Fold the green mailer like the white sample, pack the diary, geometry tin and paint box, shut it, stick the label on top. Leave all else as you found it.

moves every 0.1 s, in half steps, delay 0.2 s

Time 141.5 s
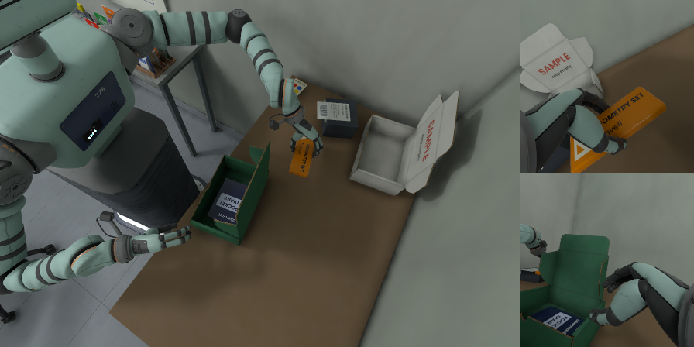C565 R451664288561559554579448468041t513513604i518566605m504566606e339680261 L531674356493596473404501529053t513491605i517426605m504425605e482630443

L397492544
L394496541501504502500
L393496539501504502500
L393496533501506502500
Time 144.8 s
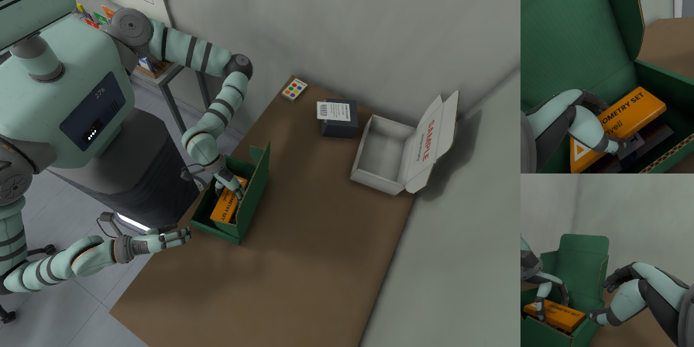C565 R451664288561559553579448467041t513513604i518566605m504566606e339680261 L478690318489596474407500537053t513491605i517426605m504425605e484648409

L499500503
hold
hold
Lt500491499i500505500m500504500
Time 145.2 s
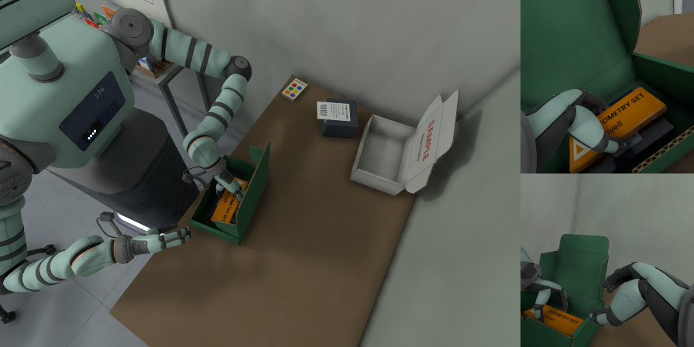C565 R451664288561559554579448467041t513513604i518566605m504566606e339680261 L478692318490596474407500537053t513491605i517426605m504425605e483648409

Lt500499500i500500501m500500501
Lt500501500i500499500m500499500
Lt500501500i500498500m500498500
L499500503t500502500i500498500m500497500
Lt500502500i500497500m500496500
Lt500511500i500492500m500490501
Lt500509500i500495500m499488501
Li500498499m499488500
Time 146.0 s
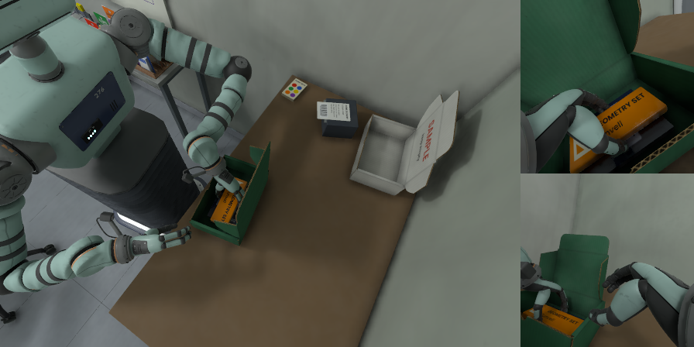C565 R451664288561559554579448467041t513513604i518566605m504566606e339680261 L478692318490596474407500537063t513497605i518420606m505423605e483648409

Lm498491500
hold
hold
L501488502m498498500
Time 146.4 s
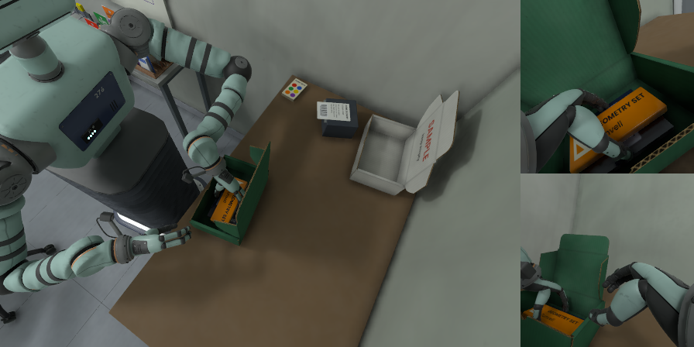C565 R451664288561559554579448467041t513513604i518566605m504566606e339680261 L478692318490596474407500537075t513503605i518418605m504412605e483648409

L501466502m499499500
L496442502m500504500
L493422503m501507500
L478422509
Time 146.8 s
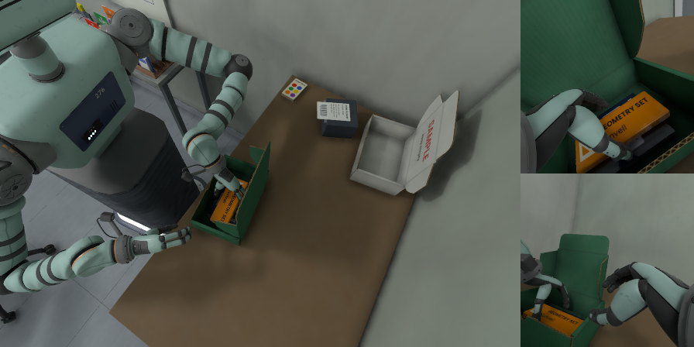C565 R451664288561559554579448467041t513513604i518566605m504566606e339680261 L478685318490596474407500537076t513503605i518418605m503411605e485645409

L454436519
L454458521
L475480512m500501500
hold
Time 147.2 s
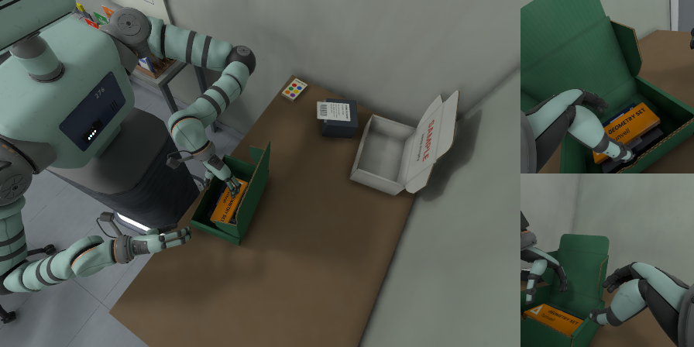C565 R451664288561559554579448467041t513513604i518566605m504566606e339680261 L471672320490596474407500537073t513503605i518418605m503417605e487637407

hold
hold
L507454517502500499500t500505499i500495500m500495500
L515410533501502497500t500507499i500493499m500493500
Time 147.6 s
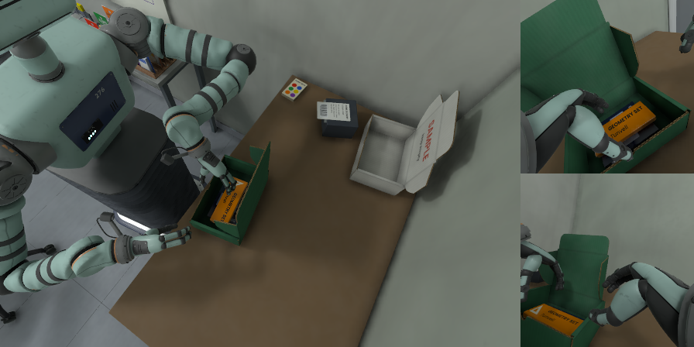C565 R451664288561559554579448467041t513513604i518566605m504566606e339680261 L470672321489596474407500537073t513503605i518418605m503418605e487637407

L518396538501502497500
L520396539504502498500
L520396537
L520396537502504499500m500499500
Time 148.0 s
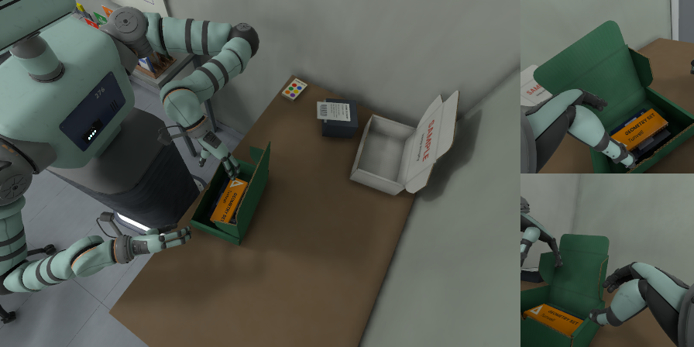C565 R451664288561559554579448467041t513513604i518566605m504566606e339680261 L474651328491597476408501538081t513510603i518413605m503411605e489620414

L522400543504504498500
L527408551504502498500
L536430567504504498500
L544456581506506498500e479500586
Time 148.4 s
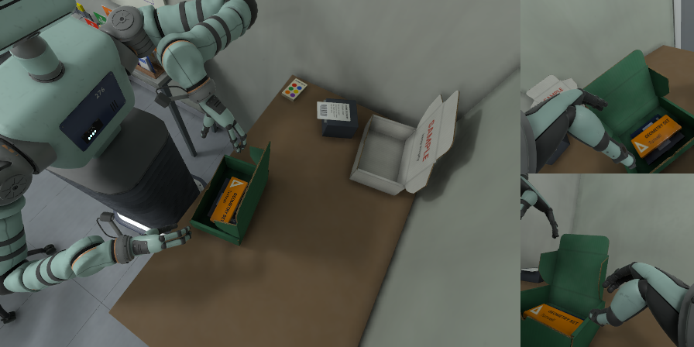C565 R451664288561558554579448467041t513513604i518566605m504566606e339680261 L480630338491597478408501540081t513510603i518413605m503410605e487606425

L550482592506508498500e473518587
L554500595507506495500e466524592
L552506595507506495500e458522588
L551504594507506497500e453518586
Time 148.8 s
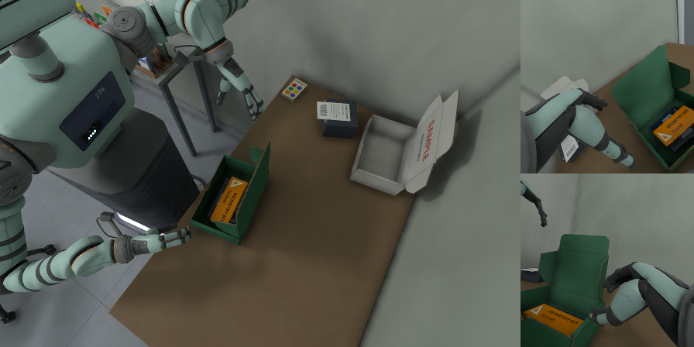C565 R451664288561559554579448467041t513513604i518566605m504566606e339680261 L491625357492598482411501545081t513510603i518413605m503410605e480608445

L549506594507506497500e447510578
L551506594507508495500e445502572
L551504594507508495500e441494563
L552506595507506497500
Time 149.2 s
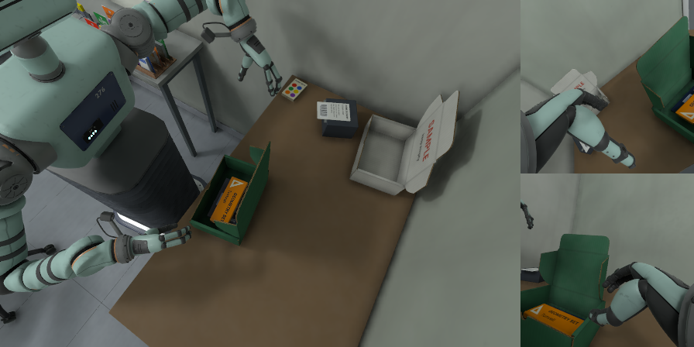C565 R451664288561559553579448468041t513513604i518566605m504566606e339680261 L503626378494599487413501550081t513510603i518413605m503410605e468609464

L552506595507506497500
L549506594507506495500
L551506594507506495500
L550510592507508495500
